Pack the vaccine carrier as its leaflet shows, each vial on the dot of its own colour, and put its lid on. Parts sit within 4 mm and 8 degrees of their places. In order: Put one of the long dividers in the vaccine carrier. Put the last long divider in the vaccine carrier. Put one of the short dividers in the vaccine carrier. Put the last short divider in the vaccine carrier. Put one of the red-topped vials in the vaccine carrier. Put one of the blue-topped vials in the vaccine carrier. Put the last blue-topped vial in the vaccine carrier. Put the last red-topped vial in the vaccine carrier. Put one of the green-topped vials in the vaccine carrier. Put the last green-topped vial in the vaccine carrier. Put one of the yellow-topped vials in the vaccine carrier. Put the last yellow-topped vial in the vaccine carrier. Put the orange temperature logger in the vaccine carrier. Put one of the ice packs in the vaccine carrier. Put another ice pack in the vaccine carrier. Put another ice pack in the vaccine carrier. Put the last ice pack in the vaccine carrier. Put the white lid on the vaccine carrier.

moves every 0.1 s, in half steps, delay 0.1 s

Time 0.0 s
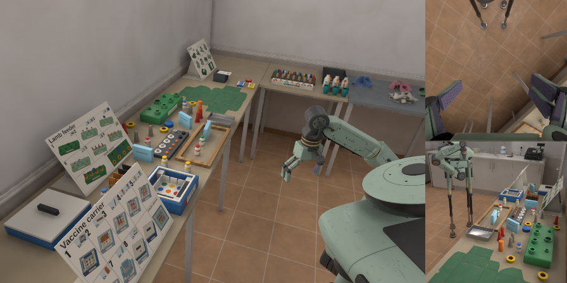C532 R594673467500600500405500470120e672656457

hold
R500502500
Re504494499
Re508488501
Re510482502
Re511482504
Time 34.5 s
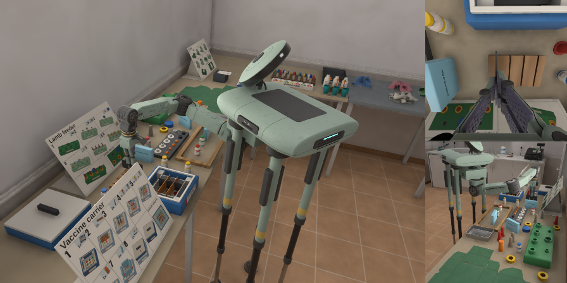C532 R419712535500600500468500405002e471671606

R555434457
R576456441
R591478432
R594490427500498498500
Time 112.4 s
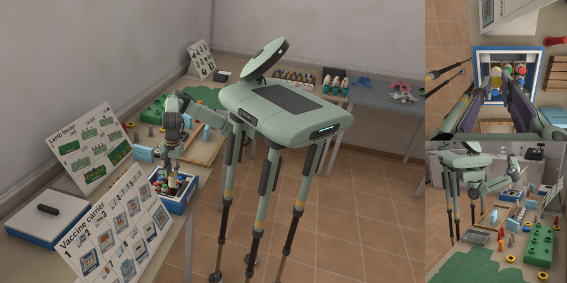C532 R471700494500600500405500531021e469659582

R500542502
R500542502
R500548500
R500554500
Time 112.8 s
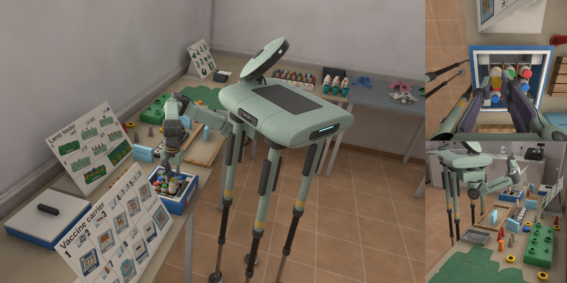C532 R471709494500600500405499531021e467663583

R500548500
R502536500
R502518500
R502506500500500500510
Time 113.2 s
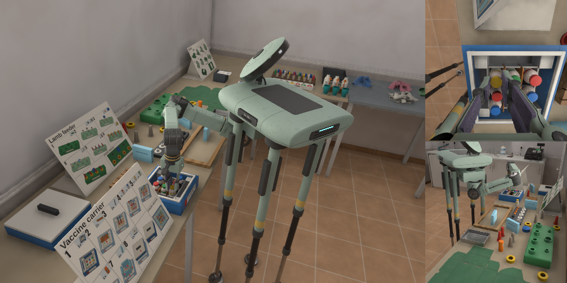C532 R471717494500600500405500531021e466666584

R500500500500500500505
hold
hold
R500494500
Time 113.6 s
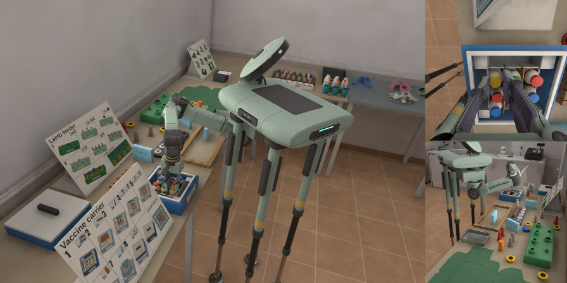C532 R471717494500600500405499531026e466666584

R498466502
R496438511500500500520
R488434543
R481448575
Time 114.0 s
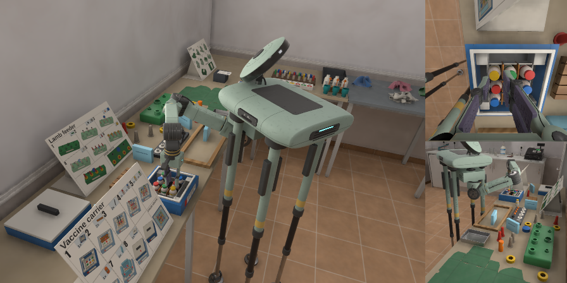C532 R470707498500600500405499531031e468662587

R473472599e511504592
R470488610
R468498615
R468500615
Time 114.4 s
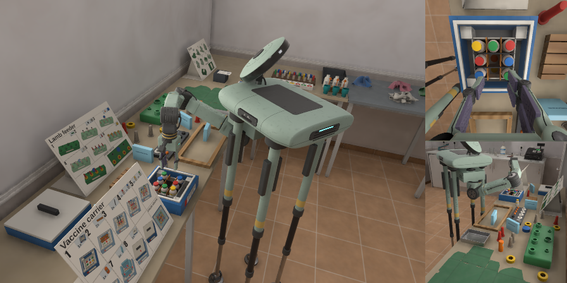C532 R464703520499600500405499531046e471663608

R469500617
R469500617
R470502612e544514587
R470504604e553500581
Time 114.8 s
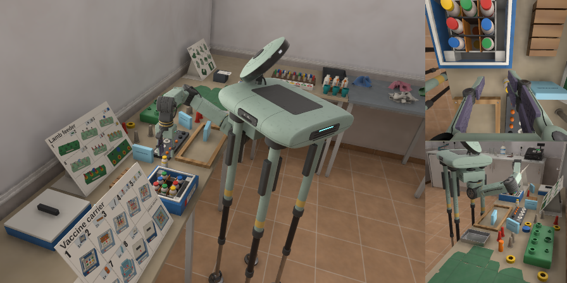C532 R456703547500600500405500531046e479667628

R479512578e543502559
R488520549e524510536
R492516522
R497506507
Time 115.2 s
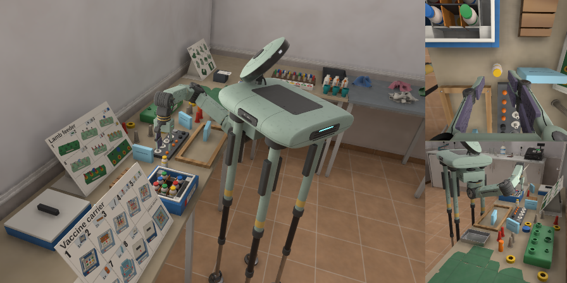C532 R454706556500600500405500531046e485669637

hold
hold
R500538500
R500572500
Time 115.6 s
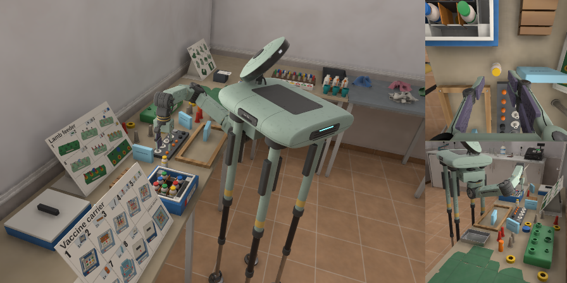C532 R454709556500600500405499531046e485670638

R498574500500498498500
R500554500500498500469
R500530500
hold
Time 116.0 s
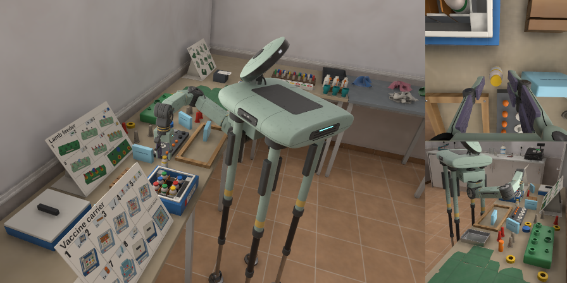C532 R454721556500600501405500530042e484675639

R500500500
hold
hold
hold
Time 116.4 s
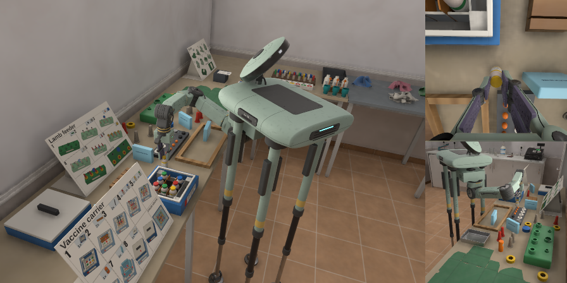C532 R454721556500600501405500530021e484675640

hold
R500494500498500500492
R500466500
R500432498
R504412489
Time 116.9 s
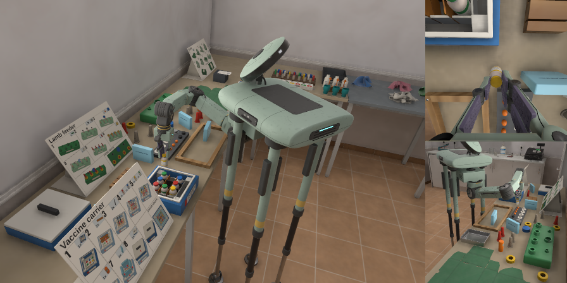C532 R454714556499600499405500530021e485672639

R509406474
R517424445
R528442417
R534464397e464462415
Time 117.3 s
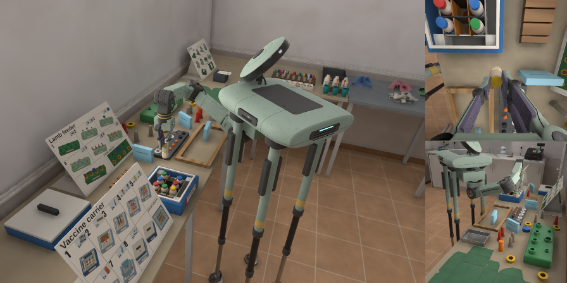C532 R457698546500600500405500530021e482661629

R537482390
R536496388
R535502393
R526512419
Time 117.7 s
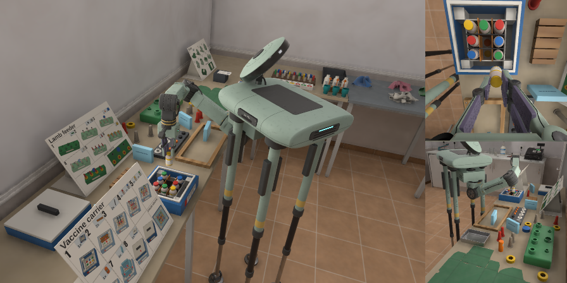C532 R465695523500600500405500530021e476655610

R518520447e476514454
R507516476e481522479
R501508494500500498500
hold
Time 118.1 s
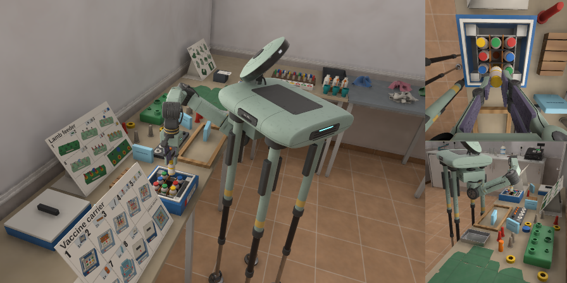C532 R467698516500600500405500530021e472657604

hold
R500518502
R502534502
R502542502
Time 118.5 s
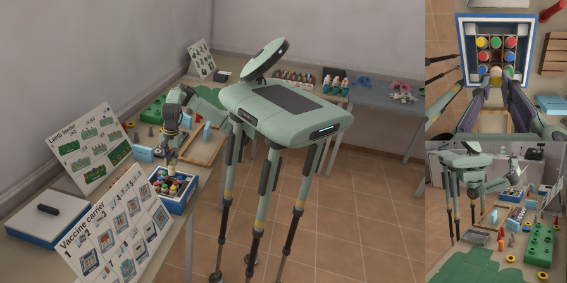C532 R468702516500600500405500530021e472659604

R500542500
R500550500
R500554500
R500548502
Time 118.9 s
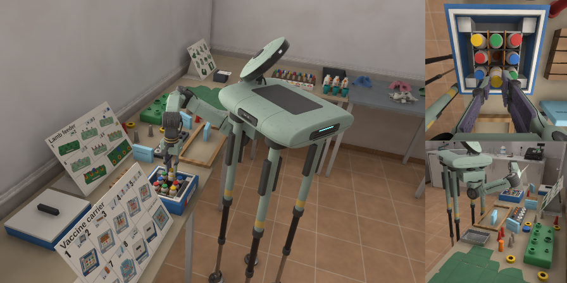C532 R468712516500600500405500530021e470663605

R500536500
R502518500
R500506500500502500510
R500500500500502500505
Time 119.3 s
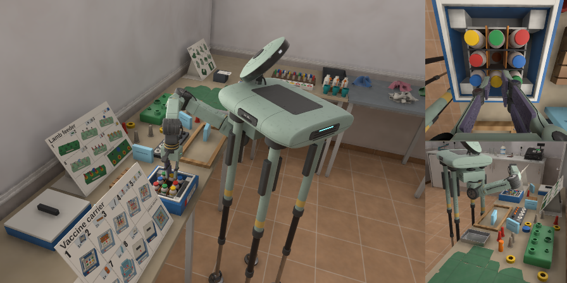C532 R468717516500600500405500530022e470665606

hold
hold
R500494500
R501464504
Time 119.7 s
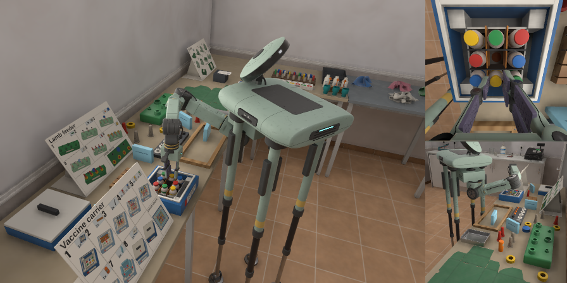C532 R468717516500600500405500531026e470665606

R500434512
R505430544
R510442578500502500530e530490567
R513464603500504500500
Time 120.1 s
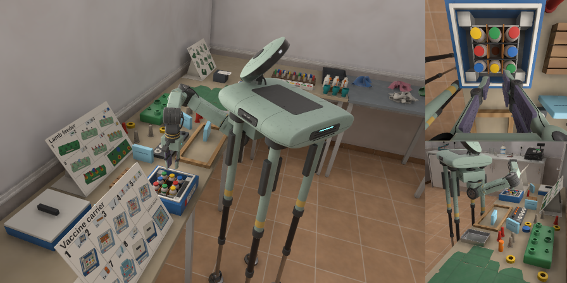C532 R469702527500600500405500532029e474660613

R515482613500504500500
R515494623502504500500
R516498627502504500500
R516500627502506498500e575528605
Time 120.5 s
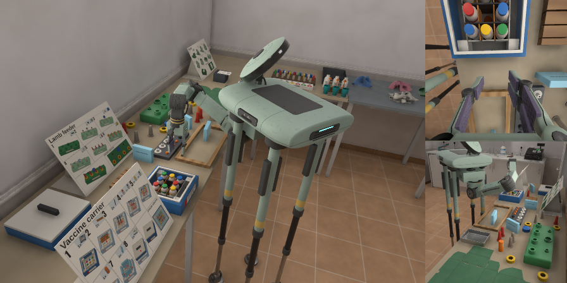C532 R471701549499600499406499534056e485664636

R515502625e594514599
R515502625502504500500e609508594
R517502625502504500500e619506584
R518502627502504500500e633498573
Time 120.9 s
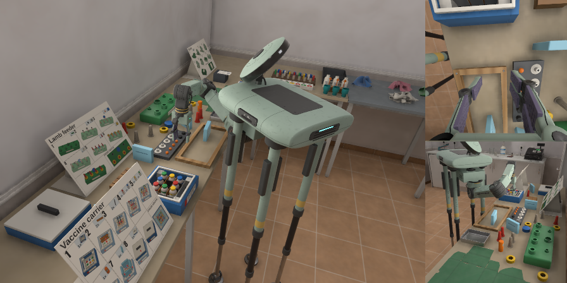C532 R475701578500600499407500538056e507667655

R516502629502504498500e645488560
R516500627502506500500e638494545
R515500623e631496530
R515502623502504500500e624496517
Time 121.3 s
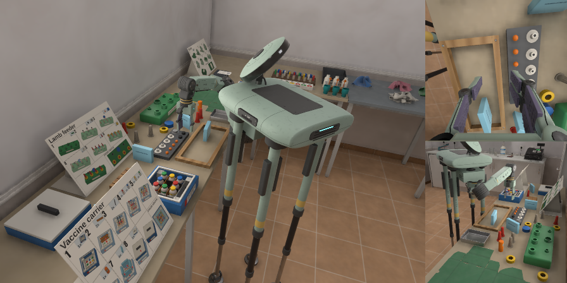C532 R478701601499600499408500540056e536667666

R515500625502504500500e614496507
R515500623502504500500e598502502
R515500625502506500500e591496494
R514500628e575504495
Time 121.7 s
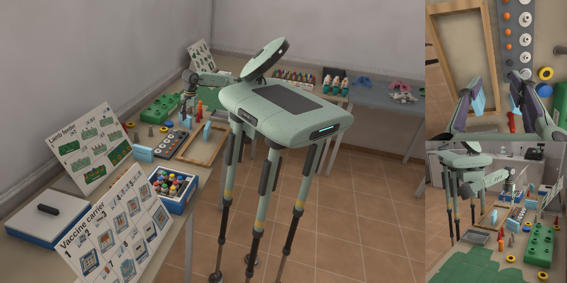C532 R481701628500600500410500543056e558667667

R515500623500504500500e565494489
R513502624502504500500e553496489
R515500623502506500500e538506494
R515500623e531494490
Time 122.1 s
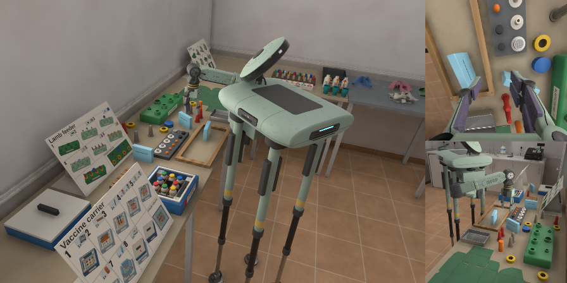C532 R484701654500600499411501546056e569667665

R513502624502504502500e522482487
R513500624502504502500
R514500626502506500500
R513502624
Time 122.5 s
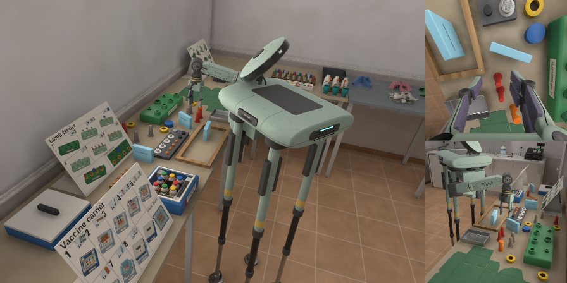C532 R487701680500600499413501549056e572666664

R514502626504504499500
R513500622504504501500
R514500626502506502500
R511502622502506500500
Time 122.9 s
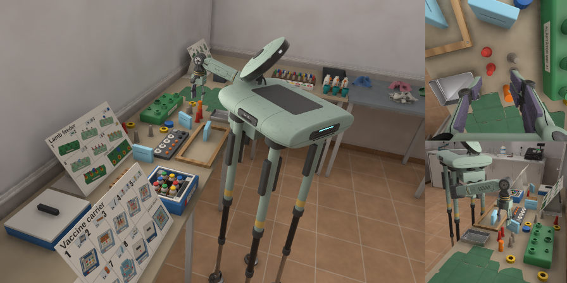C532 R490701706500600499415500552056e566668666

R509506613
R507514584504502499500
R505520556
R499516527
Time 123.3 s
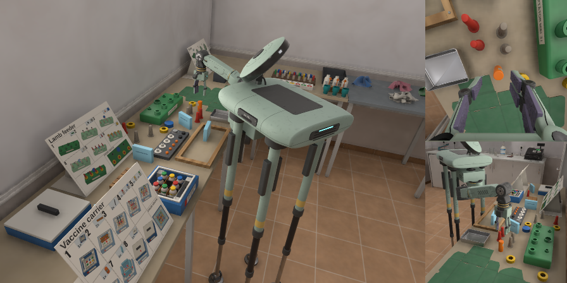C532 R492703725500600499416500554056e557670668

R496508509
hold
hold
hold
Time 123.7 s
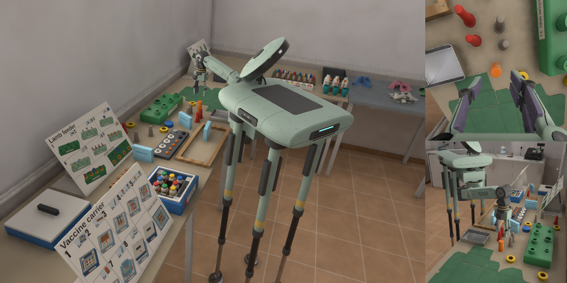C532 R492704726500600500416500554056e556670668

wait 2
R498498500
hold
R498500500
hold
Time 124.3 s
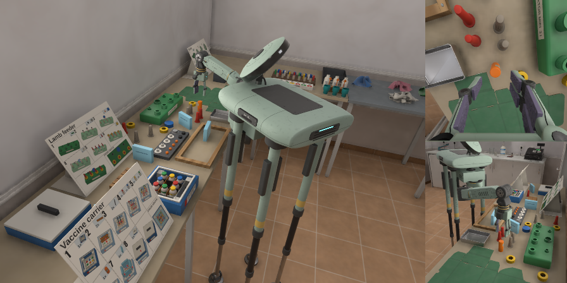C532 R492704726500600500416500554056e556670668

hold
R528504478
R558506453500496500500
R581508438498494500500
R586508431498494500500e617486464
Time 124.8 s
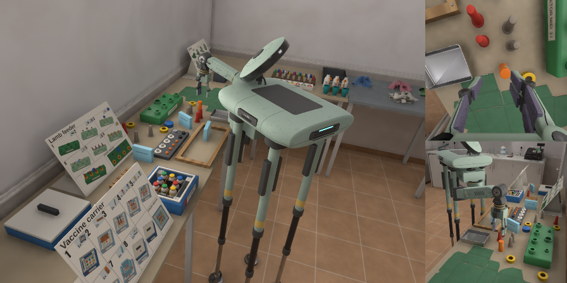C532 R502705718500600501414500552056e571671666

R588510429498494500500e613482454
R587510427498494500500e604492452
R589514427496494501500
R584520432
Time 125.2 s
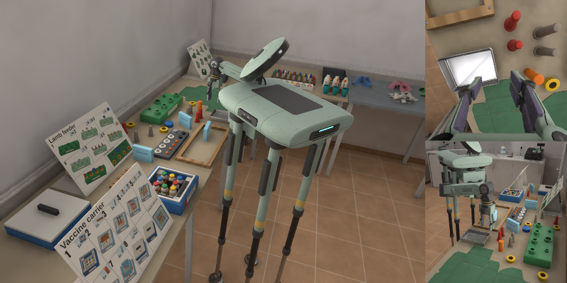C532 R520707704499600501412499548056e594669656

R574540442498496498500
R558560453498496498500
R533574473
R512576489
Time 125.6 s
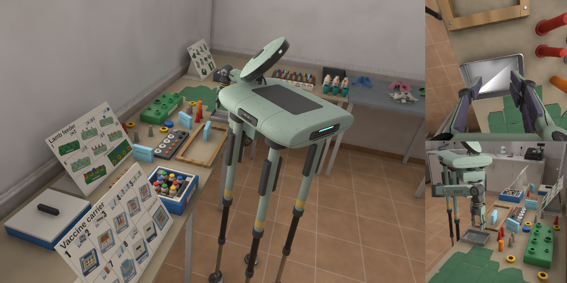C532 R532718694500600500411499546056e608676649

R502568498
R500550498
R496536493
R493526485
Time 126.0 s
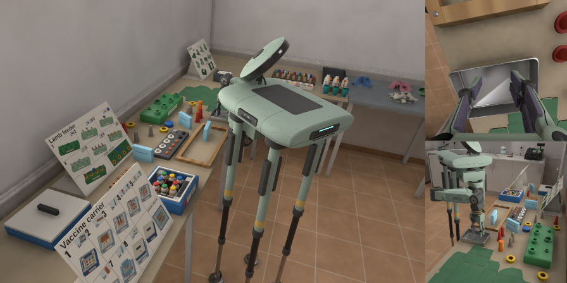C532 R532730693500600500411500546056e609681649

R491514475
R488506470
R485500466
R485500466
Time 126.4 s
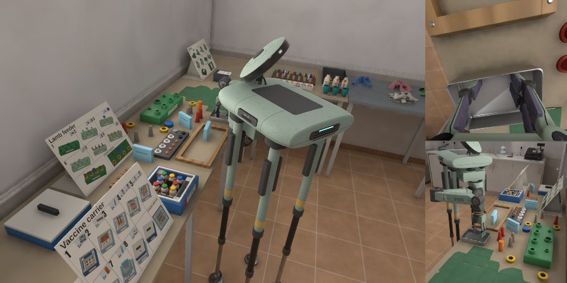C532 R529732688500600500411500546056e610682648

R487500466
R487500466
R485498466
R486496470
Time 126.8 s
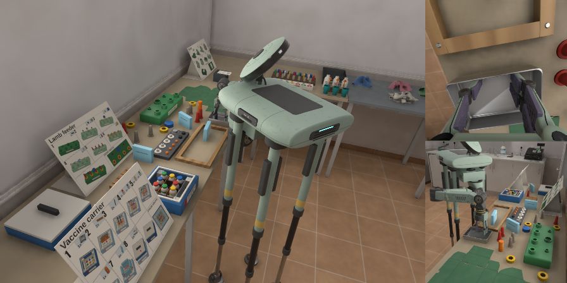C532 R527732681500600500411500546056e610681648

R492478483
R497456496
R501432504
R500420502
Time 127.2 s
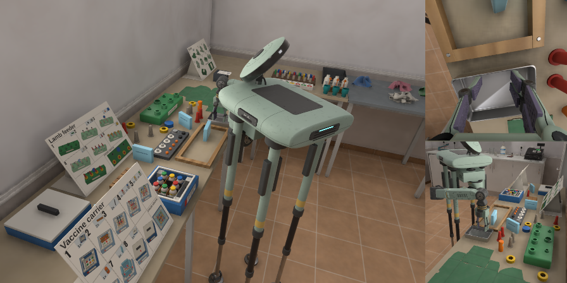C532 R526723679500600500411500546056e609677648

R500426502
R500442500
R500468500
hold
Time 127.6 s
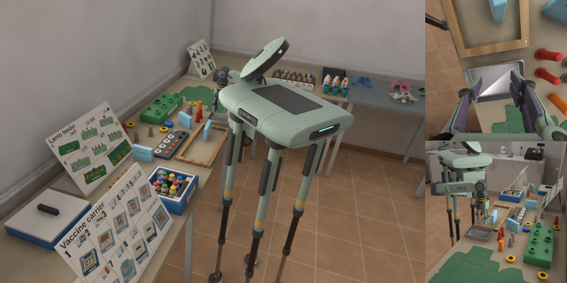C532 R526711679500600500411500546056e608671647

hold
hold
R500500500
R498496502
R489472517
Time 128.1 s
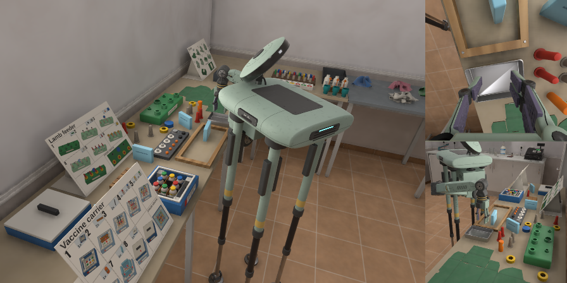C532 R526711679500600500411500546056e607671647

R476450533500502500500
R459452557500504500500
R445470579500504500500
R435486593500504500500
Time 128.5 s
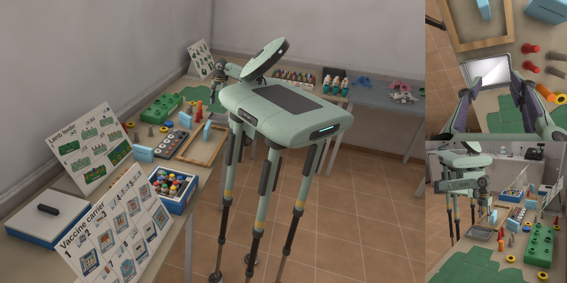C532 R518702690500600499412500548056e596666654

R432494598502506500500
R429498600
R431502600504506501500
R431504600504506501500
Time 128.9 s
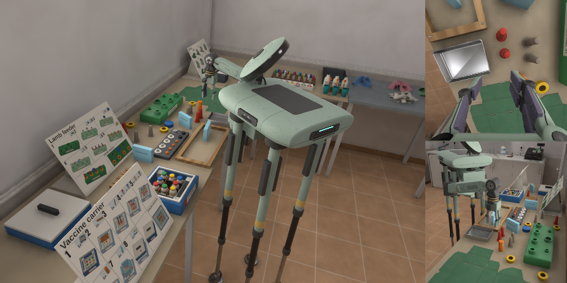C532 R503701710500600499414501551056e575665663

R435506593502506500500
R451514569502504500500
R468522545
R486516523
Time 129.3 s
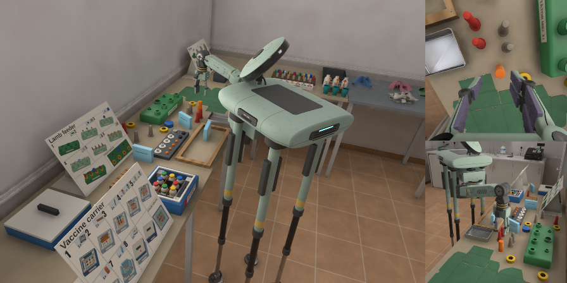C532 R492703725500600499416501554056e557667667

hold
hold
hold
hold
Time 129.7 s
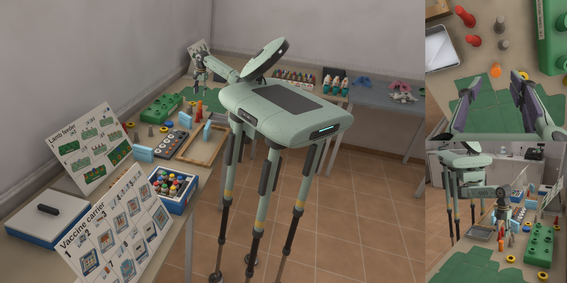C532 R492704726500600500416500554056e556668667

R502538502
R504572501
R504578501
R500556500500500500469
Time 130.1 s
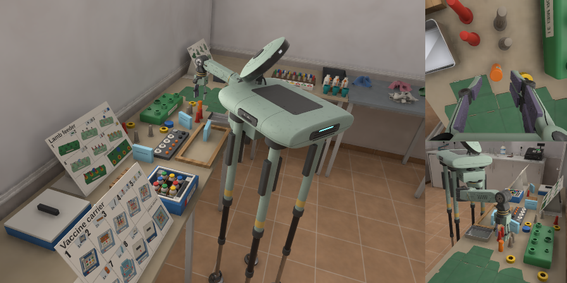C532 R492715726500600500416500554056e560673669

R500528498
R500510500
hold
R500500500
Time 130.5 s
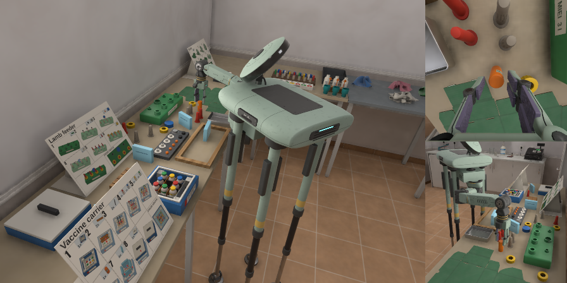C532 R492719726500600500416500554037e560675669

hold
hold
hold
R500494500500500500494
R500464500
